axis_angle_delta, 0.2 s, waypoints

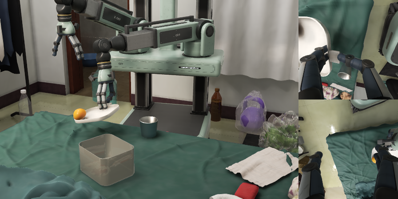R 454 -352 288, 0 0 -100, 26 97 0, 126, tips 0 -75 146, 12 74 147, -12 74 147. L 520 -136 101, 22 19 -96, -96 20 -18, 22, tips 0 -15 130, 12 -54 150, -12 -54 149. Camera 1955 406 647, -92 -23 -33, -25 97 0

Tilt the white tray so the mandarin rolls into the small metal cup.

right position: 0.0 0.0 0.0
left position: 0.0 0.1 0.0; rotation: -0.39 -0.92 0.09 0.3; gripper: 0.9; thumb: 0.0 -1.0 -1.0; index: 0.0 2.2 0.0; middle: 0.0 2.2 0.0
